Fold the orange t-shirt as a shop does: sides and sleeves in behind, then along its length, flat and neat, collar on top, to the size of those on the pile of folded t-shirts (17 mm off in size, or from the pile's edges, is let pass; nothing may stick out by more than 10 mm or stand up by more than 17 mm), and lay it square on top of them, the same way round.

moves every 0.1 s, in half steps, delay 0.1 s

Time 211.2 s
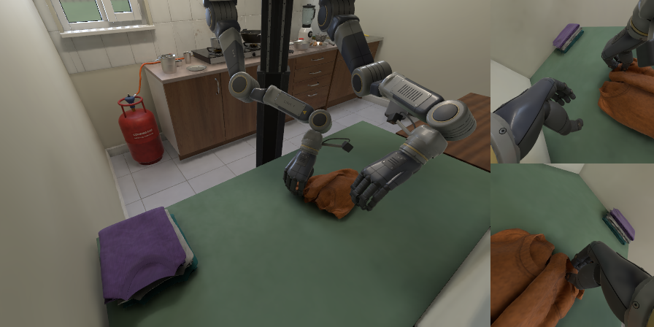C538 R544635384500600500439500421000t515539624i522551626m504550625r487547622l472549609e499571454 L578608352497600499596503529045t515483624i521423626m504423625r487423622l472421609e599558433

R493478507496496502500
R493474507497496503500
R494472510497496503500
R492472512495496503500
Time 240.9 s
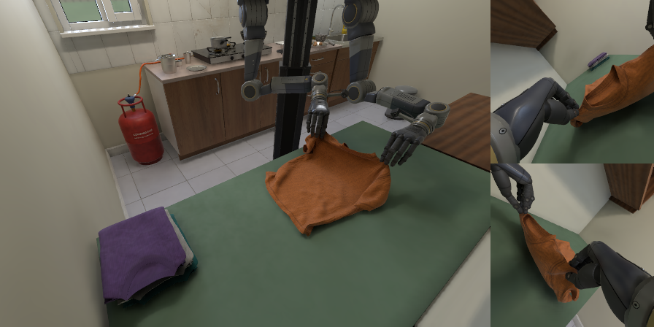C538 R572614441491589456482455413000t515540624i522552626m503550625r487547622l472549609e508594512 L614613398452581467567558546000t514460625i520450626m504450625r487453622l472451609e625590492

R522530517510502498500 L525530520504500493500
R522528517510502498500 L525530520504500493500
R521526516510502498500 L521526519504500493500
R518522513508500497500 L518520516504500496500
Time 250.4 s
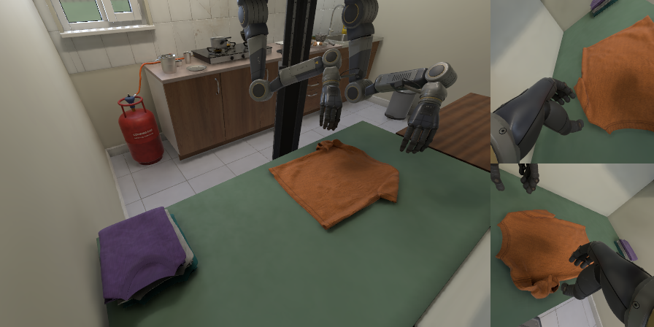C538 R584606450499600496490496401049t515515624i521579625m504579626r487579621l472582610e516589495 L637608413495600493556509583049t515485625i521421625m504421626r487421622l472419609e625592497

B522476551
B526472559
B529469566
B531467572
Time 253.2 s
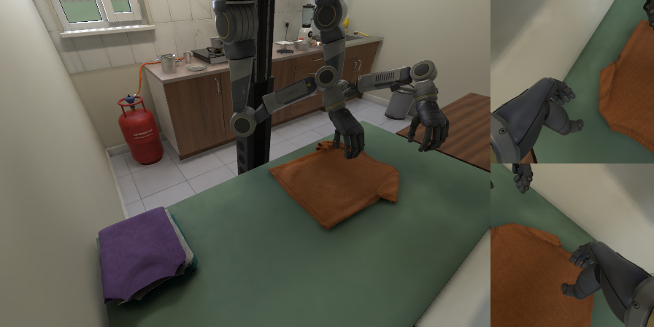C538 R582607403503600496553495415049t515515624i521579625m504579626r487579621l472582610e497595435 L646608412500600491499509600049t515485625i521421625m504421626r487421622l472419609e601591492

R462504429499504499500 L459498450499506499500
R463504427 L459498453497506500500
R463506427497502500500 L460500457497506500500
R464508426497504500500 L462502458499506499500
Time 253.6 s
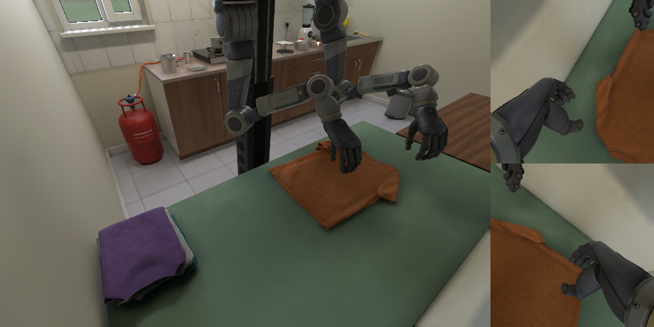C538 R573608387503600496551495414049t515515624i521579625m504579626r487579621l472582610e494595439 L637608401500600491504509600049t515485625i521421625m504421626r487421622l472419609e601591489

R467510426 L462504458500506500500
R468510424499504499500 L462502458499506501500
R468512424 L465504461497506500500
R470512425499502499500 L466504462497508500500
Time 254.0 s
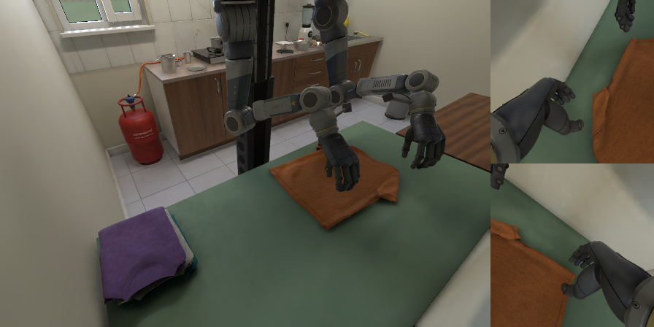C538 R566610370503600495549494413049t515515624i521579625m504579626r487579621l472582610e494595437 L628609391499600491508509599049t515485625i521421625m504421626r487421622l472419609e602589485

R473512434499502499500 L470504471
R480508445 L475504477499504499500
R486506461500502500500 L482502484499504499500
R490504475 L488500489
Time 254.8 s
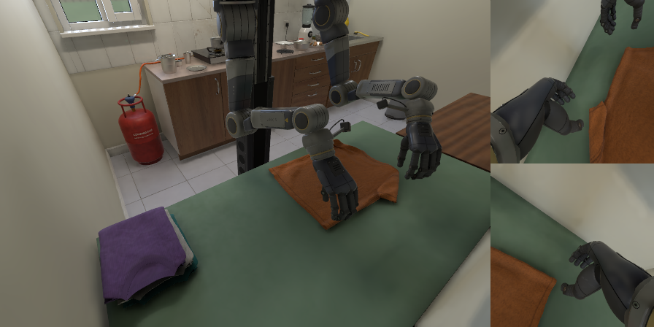C538 R559614351503600494547493412049t515515624i521579625m504579626r487579621l472582610e496594431 L620610382499599490514510598049t515485625i521421625m504421626r487421622l472419609e602588481

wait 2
R502498504 L500500503
hold
L500500503
hold
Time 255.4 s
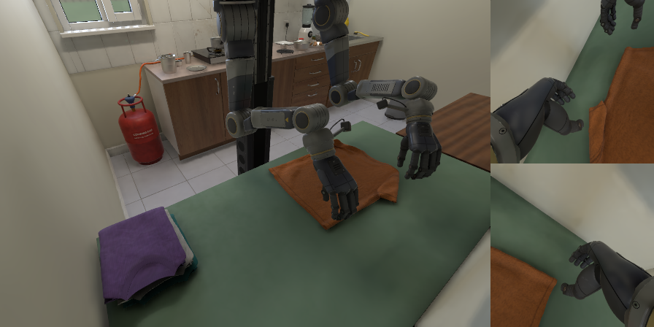C538 R559614351503600494547493412049t515515624i521579625m504579626r487579621l472582610e496594431 L621610383499599490514511598049t515485625i521421625m504421626r487421622l472419609e602588481

R500500500
L499500501500502500500
R501502501 L497502497
R503506503 L497506495501502499500i500501500
R506510502501500501500 L492514491503506500500
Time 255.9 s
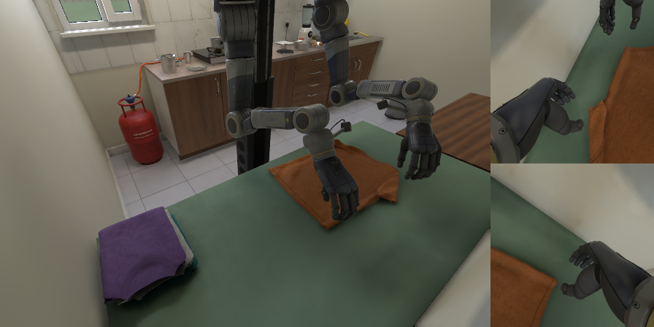C538 R559614351503600494547493412049t515515624i521579625m504579626r487579621l472582610e496594430 L621611382499599490515510598049t515485625i521421625m504421626r487421622l472419609e602588481

R507516501t500501500i500499500l501499500 L491520486503508500500m500501500l500501500
R507520501503498503500 L490526481504508498500
R509526502503496503500m500499500r500499500 L490530481507510498500t500499500i500501500r500501500
R510526501504496501500 L489532482506512500500
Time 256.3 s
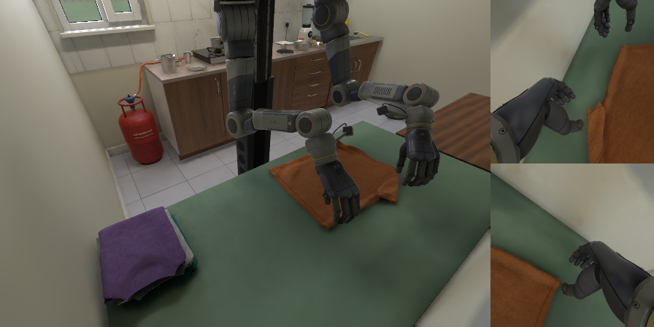C538 R561618351502600496548496412048t515515624i521578625m504579626r487579621l473581610e497594430 L619615379499600493520508598048t515485625i521421625m504422626r487421622l472419609e603587478

R507528501504498501500t500501500l500499500 L490532484504510498500t500498500m500501500
R504528501503498503500i500499500 L492534488504510498500t500499500
R503530503503498503500 L492534491504510498500
R503530503 L495536493503506500500
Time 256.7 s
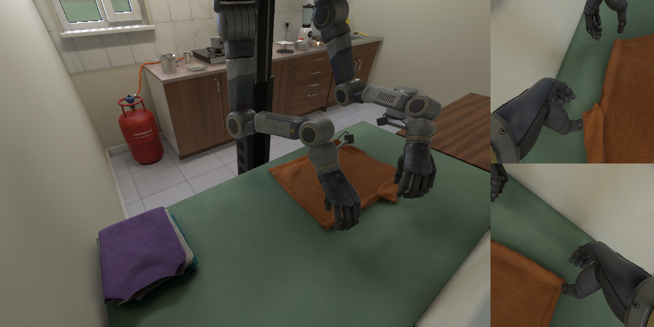C538 R563624351500600499550499413047t515516624i521578625m504578626r487578621l473580610e497594429 L617623375499600497528503596046t515484625i521422625m504423626r487422622l472419609e605584474

R503530503 L497536495501504499500
R503528503 L496532496501504499500
R500524503 L496528499
R500518503 L497520500500502500500
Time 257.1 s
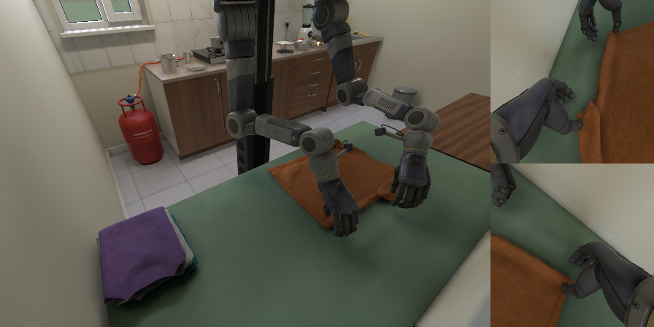C538 R563631351500600500550500413046t515516624i521577625m504578626r487578621l473580610e497594430 L616631374500600500532500595046t515484625i521422625m504423626r487422622l472419609e605583471

R499512501 L499512501
L499504501
hold
L500500503
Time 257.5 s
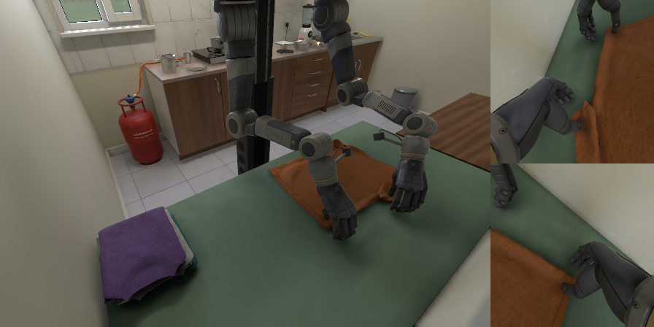C538 R564634351500600500550500413046t515516624i521577625m504578626r487578621l473580610e497594430 L616634373500600500533500594046t515484625i521422625m504423626r487422622l472419609e605583471

hold
R500500503
L499500501
R499502501 L499502501
R499502501 Lt500500499
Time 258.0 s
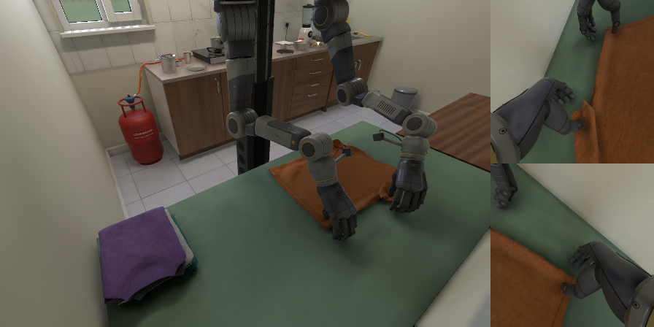C538 R564635351500600500550500413046t515516624i521577625m504578626r487578621l473580610e497594430 L616635373500600500533500594046t515484625i521422625m504423626r487422622l472419609e605583471

L499502501
R499500501 Lt499500499
R499502501 L500502503
hold
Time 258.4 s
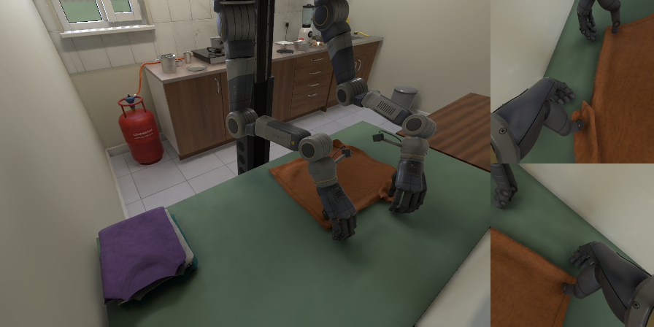C538 R563635351500600500550500413046t515516624i521577625m504578626r487578621l473580610e497594430 L616635373500600500533500594046t515484624i521422625m504423626r487422622l472419609e605583471

R501500501 L499502501
R501502501 L499504501t500500501
hold
R499502501
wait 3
Lt499499500
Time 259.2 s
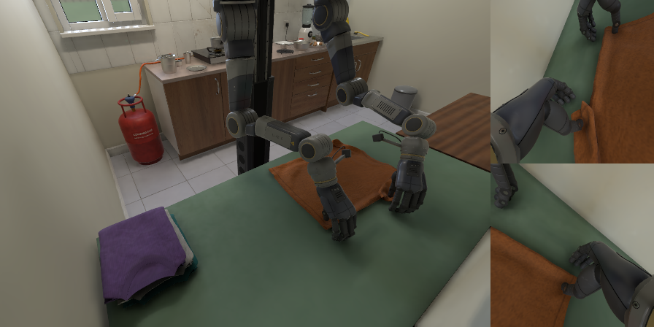C538 R564636351500600500550500413046t515516625i521577625m504578626r487578621l473580610e497594430 L616635373500600500533500594046t515484624i521422625m504423626r487422622l472419609e605583471

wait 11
Rt501500501
Lt500498500
hold
Rt500503500i500499500m500499500r500493500l500494500 L500504503t500497500i500501500m500501500r500507500l500507500
R497504503t500508498i500496499m500497499l500493500 L502504504t500491499i500504499m500503499
R498504506t500503499i500499500m500499500r500495500l500497500 Lt500499500i500502500m500501500r500504500l501504500
Rt501509499i500497500m500498500l500498500 L500504506t500493499i500503500m500502500r500502500l501502500
R497502503t500501500i500499500m500498500 L500504506t500498500m500502500
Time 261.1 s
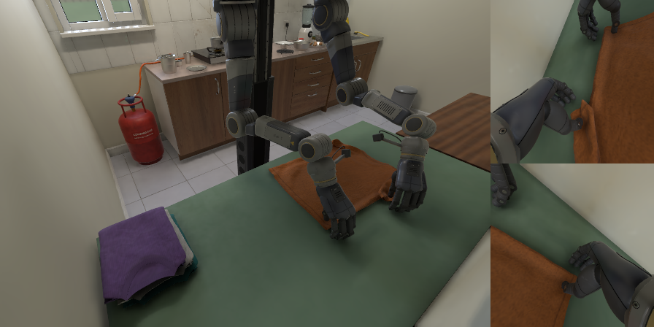C538 R563636352500600500550500413041t515519624i521575625m504576625r487572621l473574610e497594431 L616635374500600500533500594041t515482624i521425625m504425625r487428622l472426609e605583471

Rt500503500i500496500m500495500 L500504506t500496500i500504500m500505500l500501500
R497502503t500504500i500498500m500498500r500497500l500498500 L500504506t500495500i500502500m500502500r500503500l500502500
Rt500501500m500498500r500498500 L500504506t499499500m500502500
R496502504t500504500i500496500m500495500r500496500l500496500 L500504506t499496500i500504500m500505500r500504500l500504500
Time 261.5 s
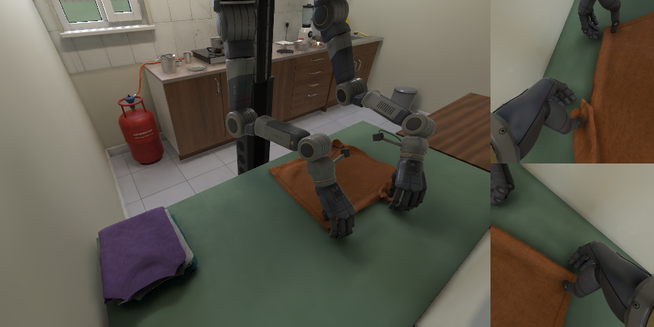C538 R563636352500600500550500413035t515522624i521572625m504572625r487571621l473573610e496594431 L616635375500600500533500594035t516479624i521428625m504428625r487429622l473427609e605583472

Rt500504500r500497500 L500504506t499496500
R499502504i500496500m500495500r500496500l500495500 L499504507i500504500m500505500r500504500l500505500
R498502506t500504500i500496500m500495500r500496500 L499504507t499496500i500504500m500504500
Rt500504500i500496500m500495500r500496500l500496500 L500504506t499496500i500504500m500505500r500504500l500504500
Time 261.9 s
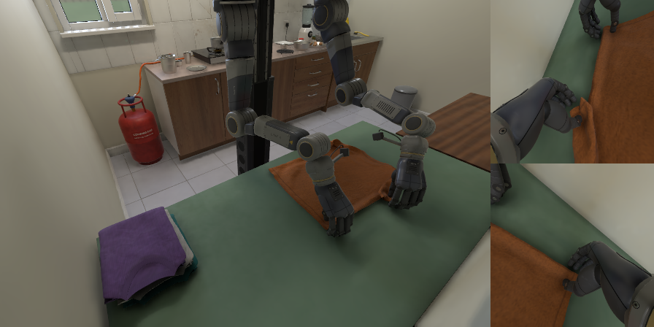C538 R563636353500600500550500413028t515524624i521568625m504567625r487567621l472568610e496594432 L617635375500600500533500594028t516476624i521432625m504433625r487434622l473432609e605584473

R497502503t500504500i500496500m500496500r500497500 L500504506t500496500i500504500l500503500
R496502504t500505500i500496500m500495500r500496500l500496500 L500504506t500496500i500504500m500505500r500504500l500504500
Rt500505500i500496500 L500504506t500496500i500504500
R497502503t500505500i500496500m500495500r500496500l500495500 L500504506t499496500i500504500m500505500r500505500l500504500
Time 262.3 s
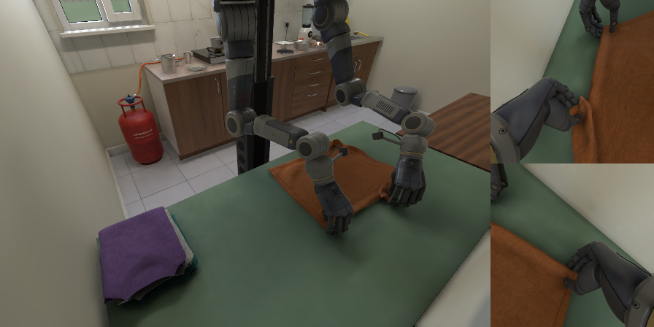C538 R562636354500600500550500413019t515528624i521563625m504561625r487562621l472564610e496594433 L617635376500600500533500594019t516472624i521437625m504439625r487438622l472436609e605584473

R497502503t500506500i500496500r500497500 L500504506t499495500i500505500
R497504503t500506500i500496500m500495500r500496500l500494499 L500504506t499495500i500505500m500505500r500506500l500506500
R497504503t500507500i500495500m500495500r500496500l500494499 Lt500495500i500505500m500506500r500506500l500506500
R497504503t500504499i500495500m500495500r500496500l500494500 L500506503t500494500i500505500m500506500r500506500l500506500
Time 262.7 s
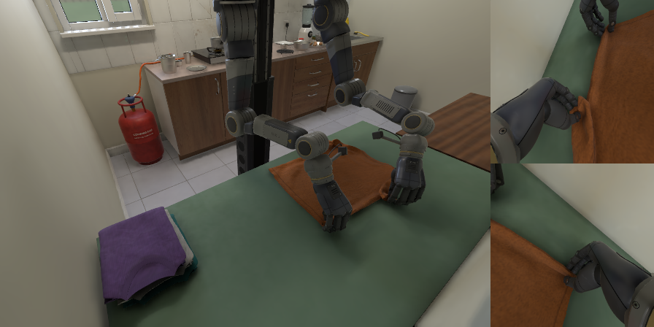C538 R562635354500600500550500413011t515531625i521558625m504556626r487558621l472558609e496594433 L617635377500600500533500594009t515468625i521443625m504444626r487444622l472441609e604584474

Rt500502499i500495500m500494500r500495500l501495500 L500506503t500494500i500505500m500506500r500506500l500506500
Ri500494500m500494500r500495500l501495500 Lt499498499i500506499m500506499r500505500l500506500
Ri500494499m500495499r500495500 L499504501i500506499
Ri500494499r500495500 Lt500492498i499502499m501502499
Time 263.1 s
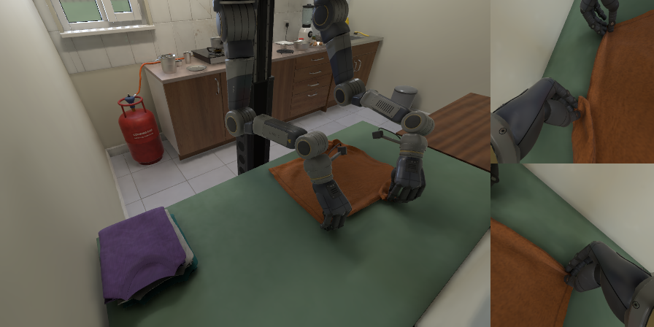C538 R562635354500600500550500413003t515533625i521552626m504550626r487552621l473551609e496595434 L617635377500600500533500594001t516466625i521449626m503451626r487451622l472449610e604585474

R499504501t500512497i499496498m500497498 Lt501483495i499505497m501503498
Rt501520494i499493497m501495497 Lt502475492i499509496m501505497
Rt502527490i499490495m501492496 Lt502473490i499510495m501506497
L499504501t502473490
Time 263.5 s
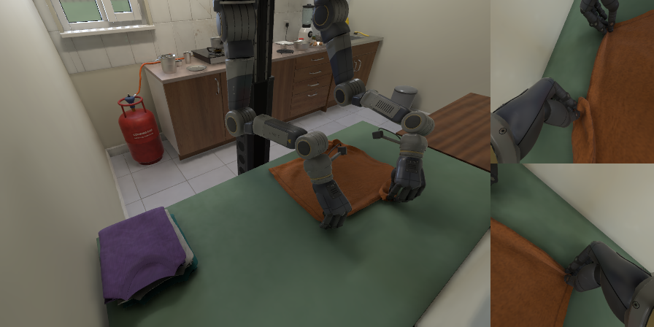C538 R562636355500600500550500413000t515534625i521547624m504547625r487547622l473549609e495595434 L617635377500600500533500594000t516464625i521451625m504453625r487453622l472451610e604585474

Li499511495m500507497
Rt502525490
hold
hold
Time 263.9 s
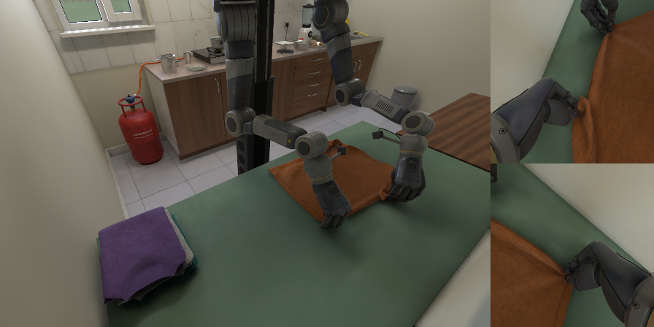C538 R562636354500600500550500413000t515537624i524547625m504546625r487547621l473549609e495595434 L617635377500600500533500594000t516461625i523449626m504453626r487453622l472451610e604585474

Lt502476490
hold
R500502500 L499500501
R500500500 L500494500
R500496500 L501488499500498500500
R500492500 L503480500500496500500
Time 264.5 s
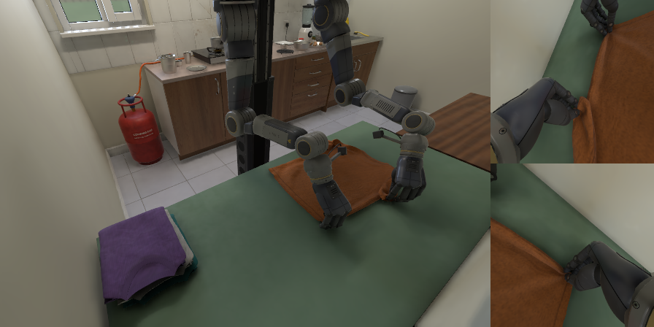C538 R562636354500600500550500413000t516537624i524547625m504546625r487547621l473549609e495595434 L618635377500600500533500594000t516461624i524449626m503453626r487453622l472451610e605585474

R500490500500502497500t502524491 L506476500500494500500
R501488501 L508474499500494500500
R501488499500500500500 L511474499500492500500
R503488497i495488495m501494497 L514480499500490500500
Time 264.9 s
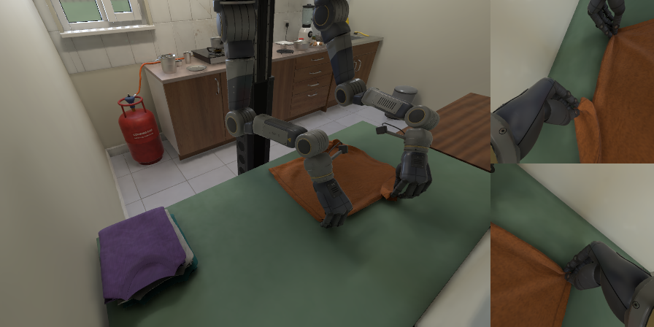C538 R562634354501600500549500413000t516538624i524548625m504546625r487547621l473549609e496595434 L619630377500600500528500596000t516461624i524449626m503453626r487453622l472451610e605584474

R503490497t502524490 L518484497500488500500
R501492499i497487494 L524484497500486500500
R501492499500498500500i502485494 L527486497500486500500
R501492499 L527488500500486500500
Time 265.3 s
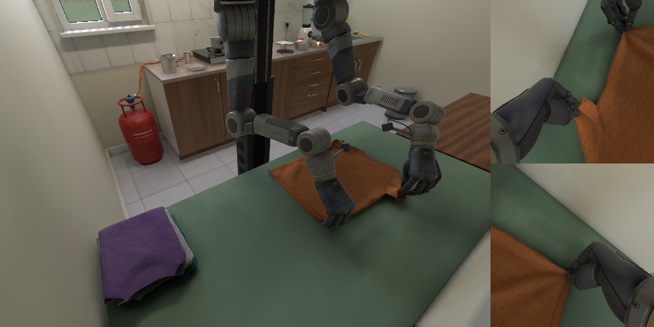C538 R563632353500600500550500413000t515538624i517551626m504546625r487547621l473549609e496594432 L624626376500600500519500598000t516461624i524449626m503453626r487453622l472451610e606584473

R501492499 L528488501500486500500
R501492499 L528486501500486500500
R501492499 L524486503500486500500
R500492500500498500500 L523484504500486497500
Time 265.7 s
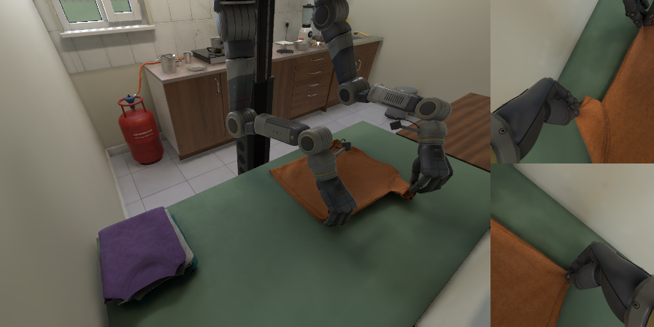C538 R563630352500600500550500414000t516538625i517551625m504546625r487547621l473549609e497594431 L630624376499600500508500600000t516460624i524449626m503453626r487453622l472451610e607583473

R499492501 L522482506500484497500
R497492503 L522482506500482500500
R499492501 L522482506500484500500
R499492501 L520480507500484500500
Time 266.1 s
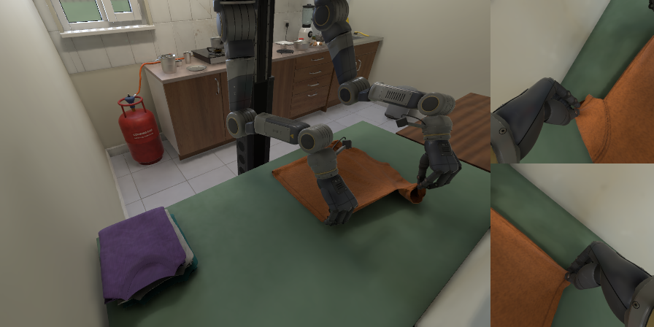C538 R563629352500600500551500414000t516538625i517551625m504546625r487547621l473549609e497594430 L635620376500600500496500600000t516460624i524449626m503453626r487453622l472451610e608583473

R499492501 L517480507500484500500
R499494501 L515484508500488500500
R499496501 L512488505500492500500
R499496501 L507490504500494500500
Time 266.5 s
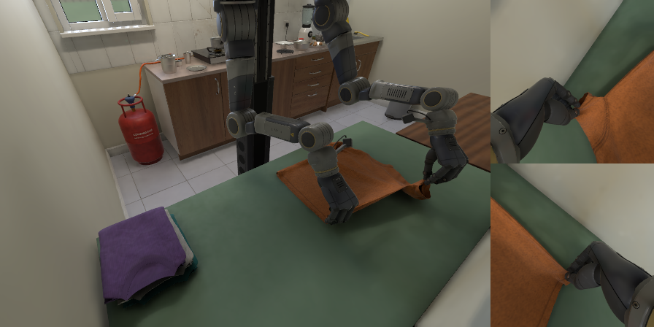C538 R563627352500600500551500414000t516538625i517551625m504546625r487547621l473549609e497594430 L639617378500600500486500599000t516460624i524449626m503453626r487453622l472451610e608583473

L504494504
hold
hold
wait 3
R497498503 L496496504499498499500
